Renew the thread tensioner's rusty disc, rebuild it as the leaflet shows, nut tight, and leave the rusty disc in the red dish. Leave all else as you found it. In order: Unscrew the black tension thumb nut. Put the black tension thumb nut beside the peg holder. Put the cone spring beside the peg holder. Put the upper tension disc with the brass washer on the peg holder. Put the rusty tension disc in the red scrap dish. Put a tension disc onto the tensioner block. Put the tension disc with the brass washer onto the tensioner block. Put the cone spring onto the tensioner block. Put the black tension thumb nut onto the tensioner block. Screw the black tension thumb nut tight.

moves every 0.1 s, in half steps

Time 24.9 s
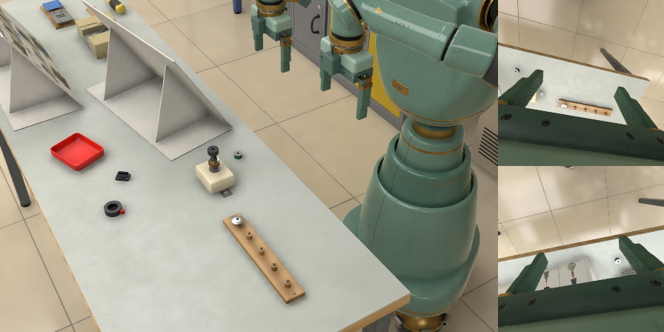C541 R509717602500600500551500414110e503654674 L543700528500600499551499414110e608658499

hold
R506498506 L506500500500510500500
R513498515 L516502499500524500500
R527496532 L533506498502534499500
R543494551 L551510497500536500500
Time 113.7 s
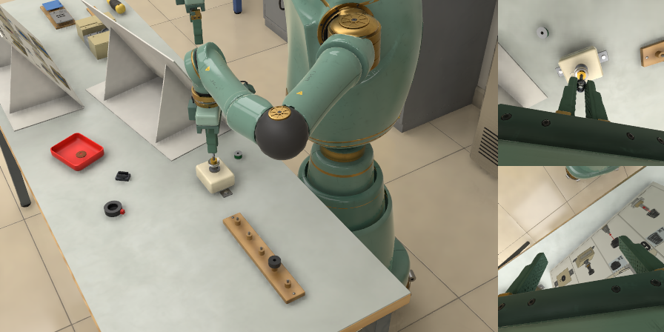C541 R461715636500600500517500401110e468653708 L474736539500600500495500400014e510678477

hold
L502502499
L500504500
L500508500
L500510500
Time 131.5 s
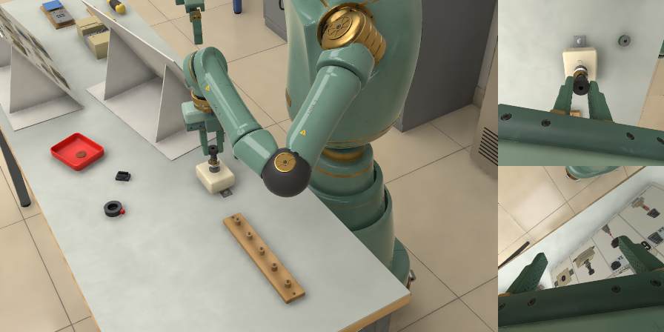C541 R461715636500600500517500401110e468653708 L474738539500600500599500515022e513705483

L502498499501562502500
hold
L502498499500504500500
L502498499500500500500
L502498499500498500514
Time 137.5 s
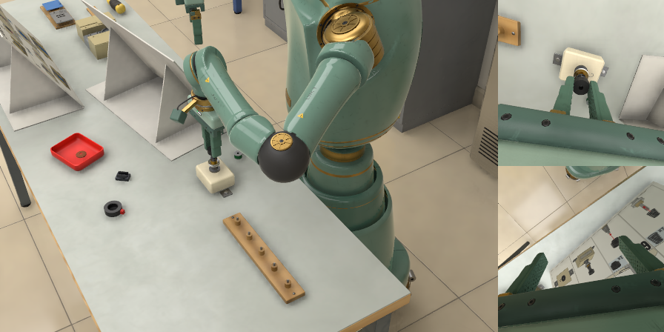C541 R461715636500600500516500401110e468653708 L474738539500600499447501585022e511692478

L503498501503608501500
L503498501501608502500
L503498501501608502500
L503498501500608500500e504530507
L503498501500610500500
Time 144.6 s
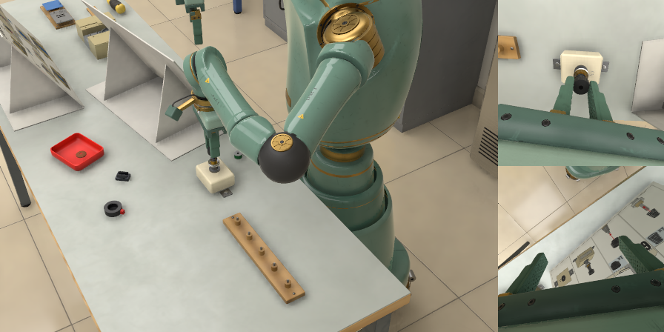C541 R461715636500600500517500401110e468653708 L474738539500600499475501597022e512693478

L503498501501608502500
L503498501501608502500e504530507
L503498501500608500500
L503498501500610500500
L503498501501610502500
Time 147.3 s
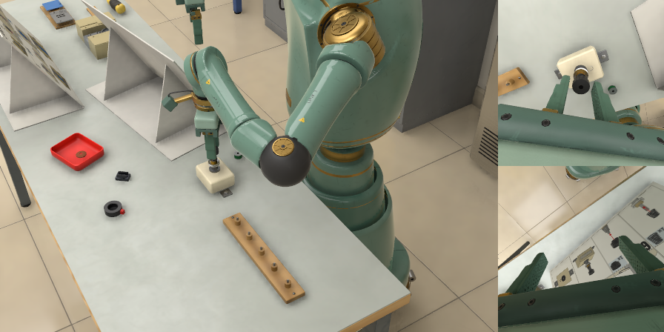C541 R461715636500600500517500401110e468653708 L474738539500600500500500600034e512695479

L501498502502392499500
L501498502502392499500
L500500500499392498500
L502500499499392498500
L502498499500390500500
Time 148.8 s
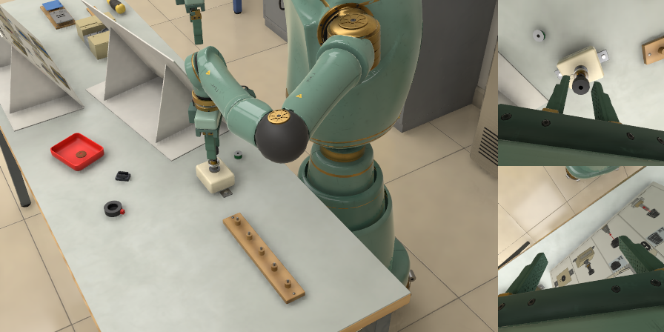C541 R461715636500600500517500401110e468653708 L474738539500600500489500401034e510679477

L501498502502390499500
L503498501500400500500
L502498499500440500500
L500498500500480500500
L500500500500496500500
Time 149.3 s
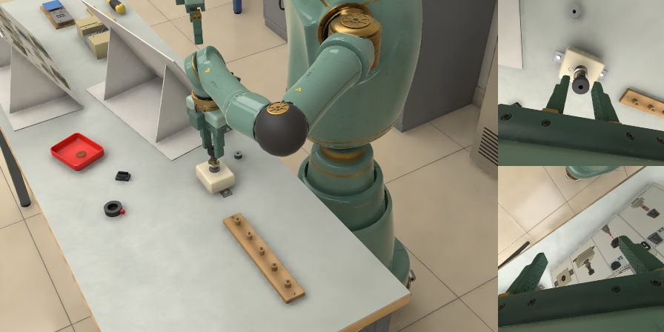C541 R461715636500600500517500401110e468653708 L474738539500600500564500423034e510676477

L500500500500500500466
hold
hold
hold
L503498501500508500500
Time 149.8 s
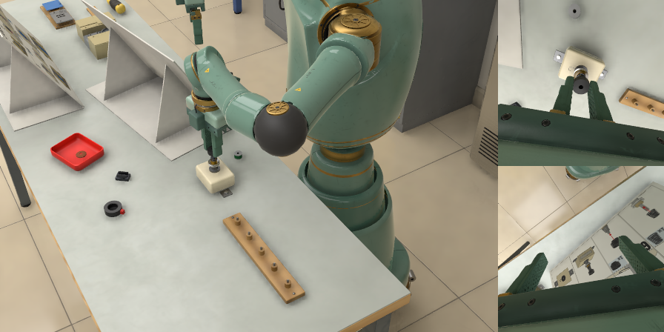C541 R461715636500600500517500401110e468653708 L474738539500600500564500423023e510676477

L503498501500544500500
L503498501501582502500
L500498500501598502500
L500498500500602500500e502522499
L501498502500602500500
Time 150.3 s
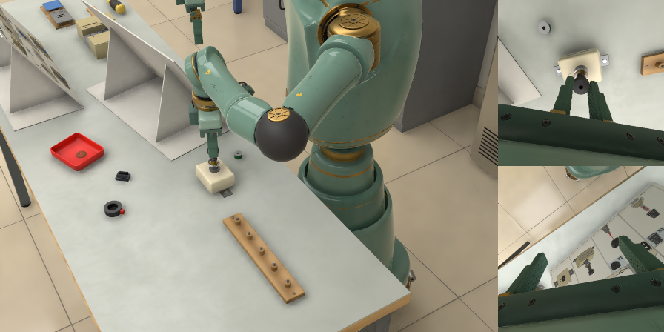C541 R461715636500600500516500401110e468654708 L474738539500600500497500400023e510679477

L501498502500602500500
L501498502501602502500
L501498502501602502500
L501498502500602500500
L501498502500602500500
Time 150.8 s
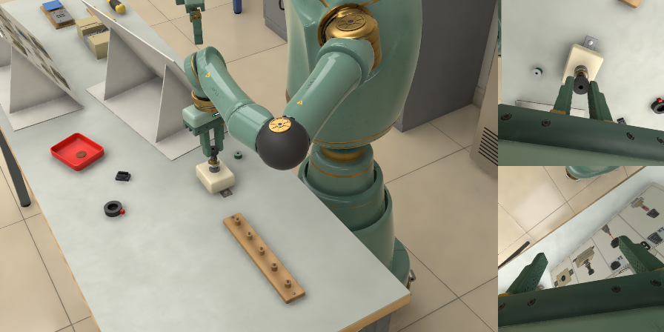C541 R461715636500600500517500401110e468654708 L474738539500600500415500447022e511684477

L501498502501602502500
L501498502501602502500
L503498501501602502500
L503498501501602502500
L503498501501602502500
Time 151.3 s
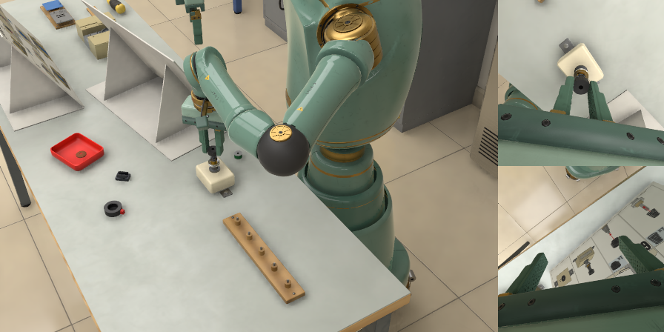C541 R461715636500600500516500401110e468654708 L474738539500600500409501541022e511688477

L503498501501602502500e504526505
L503498501501602502500
L503498501501602502500
L503498501501602502500
L503498501500602500500
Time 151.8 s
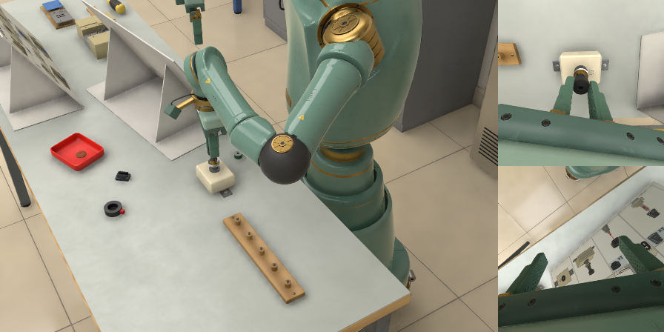C541 R461715636500600500516500401110e468653708 L474738539500600500483500599022e512694479

L503498501500604500500
L503498501500604500500
L503498501501604502500e504528507
L503498501503598501500
L503498501500560500500
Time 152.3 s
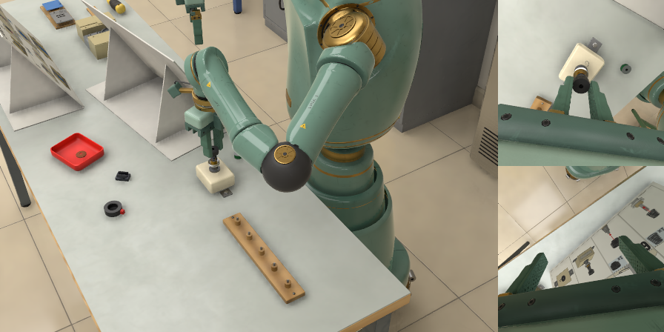C541 R461715636500600500517500401110e468654708 L474738539500600500571500570024e513700480

L501500502500520500500
hold
hold
L503500501500522500500
L503500501500542500500
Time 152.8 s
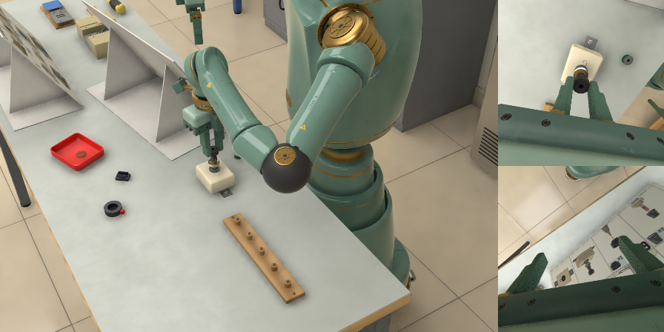C541 R461715636500600500517500401110e468654708 L474738539500600500579500562023e513701481

L503500501500532500500
hold
hold
L501500502502502499517
hold
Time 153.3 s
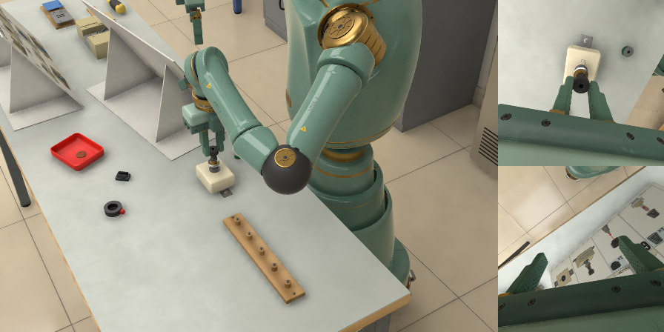C541 R461715636500600500517500401110e468654708 L474738539500600500588500547037e513702481

hold
hold
L502498499
L502492499
L500484500
L500472500
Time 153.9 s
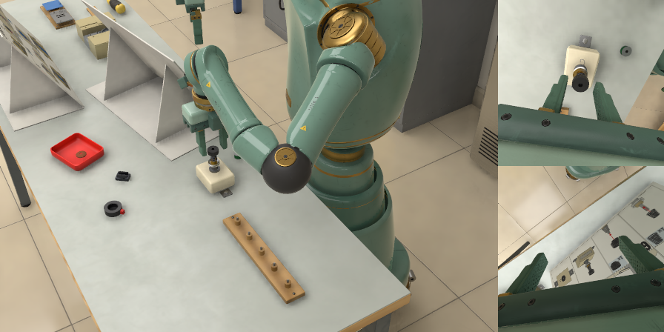C541 R461715636500600500517500401110e468654708 L474737539500600500589500546040e512701481

L503458497
L512438479
L524424461
L531424453
L531434451
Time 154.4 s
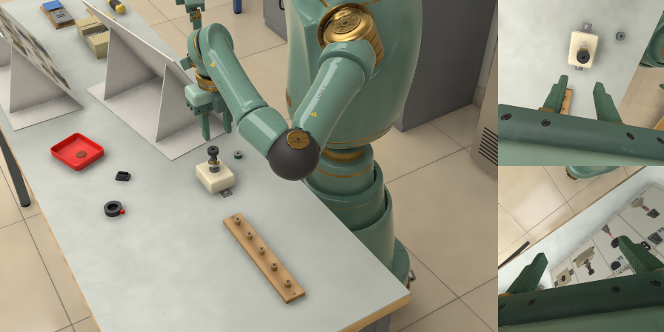C541 R461715636500600500517500401110e468654708 L478720532499600501589500546040e517687474

L522452462
L514472477
L507488489497500499500
L503496497
hold
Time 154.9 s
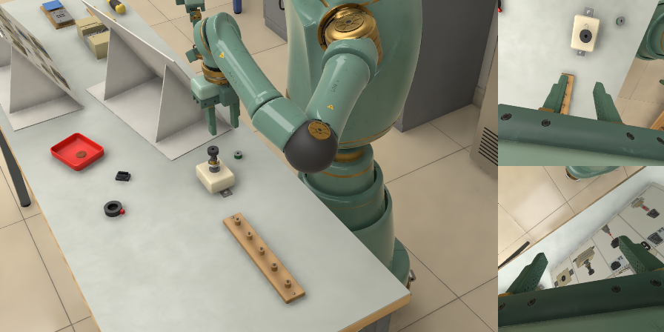C541 R461715636500600500516500401110e468654708 L482713526500600500589500546040e522681471

hold
hold
hold
hold
hold
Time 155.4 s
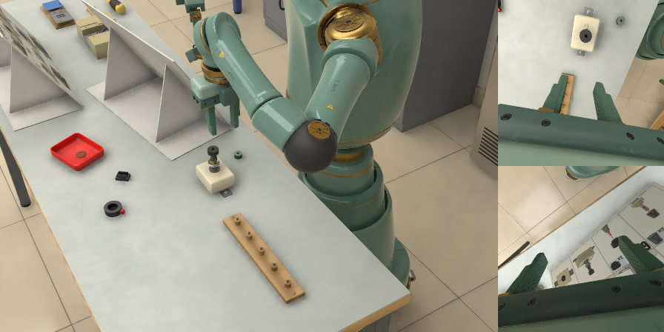C541 R461715636500600500517500401110e468654708 L482713526500600500589500546040e522681471

hold
hold
hold
hold
hold
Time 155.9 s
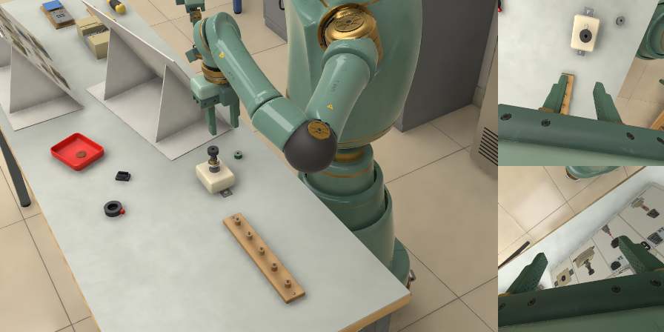C541 R461715636500600500517500401110e468654708 L482713526500600500589500546040e522681471

done
